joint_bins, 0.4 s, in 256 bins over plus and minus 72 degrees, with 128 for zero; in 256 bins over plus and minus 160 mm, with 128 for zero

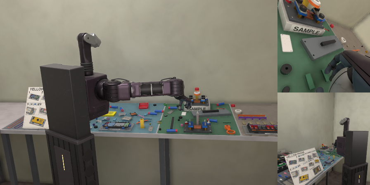R joints 90 50 -103 91 52 -63 80, 597 -257 78, 3 4 -100, 91 -42 1, 18, tips 14 18 90, 14 60 91, 5 37 62, -8 34 56, -18 33 50. Torso joints 611. Base. Camera -887 -1126 669, 74 62 -26, 63 -77 -5

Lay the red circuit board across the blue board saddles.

128 128 128 128 128 128 128 57 128 128 128 128 128 128 128 128 128 128 128 128 128 128 128 128 170 58 133
